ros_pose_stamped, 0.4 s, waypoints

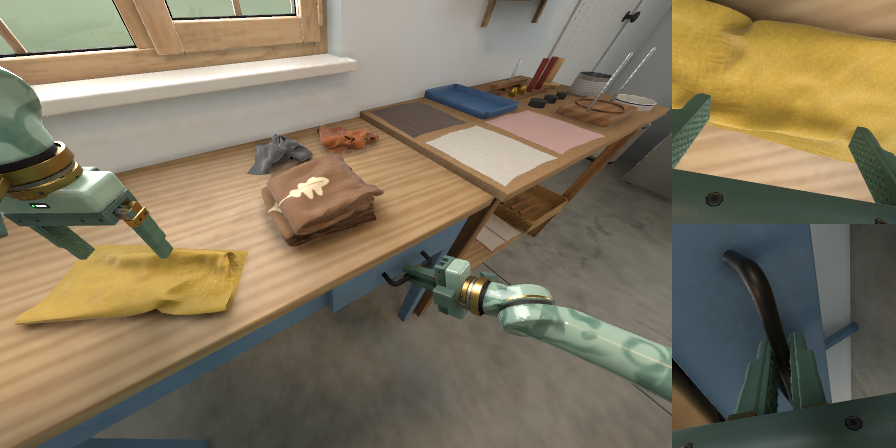R 562 -133 681, 55 70 -45, -38 -27 -88, 11. L 441 344 864, 0 0 -100, -11 99 0, 110. Base. Head 6 46. Camera 269 8 1129, 69 7 -72, 10 -100 0
right_pose: {position: {x: 0.5616, y: -0.1329, z: 0.6813}, orientation: {x: -0.786, y: 0.329, z: -0.138, w: 0.504}}
right_gripper: {position: 0.0107}
left_pose: {position: {x: 0.4410, y: 0.3441, z: 0.8641}, orientation: {x: 0.056, y: -0.998, z: 0.000, w: 0.001}}
left_gripper: {position: 0.1099}
base: {forward: 0.0000, left: 0.0000, turn_left: 0.000}
head: {pan: 0.100, tilt: 0.799}

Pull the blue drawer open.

right_pose: {position: {x: 0.5521, y: -0.1398, z: 0.6835}, orientation: {x: -0.784, y: 0.330, z: -0.137, w: 0.507}}
right_gripper: {position: 0.0058}
left_pose: {position: {x: 0.4408, y: 0.3443, z: 0.8640}, orientation: {x: 0.056, y: -0.998, z: 0.000, w: 0.001}}
base: {forward: 0.0002, left: 0.0002, turn_left: 0.001}
head: {pan: 0.101, tilt: 0.797}
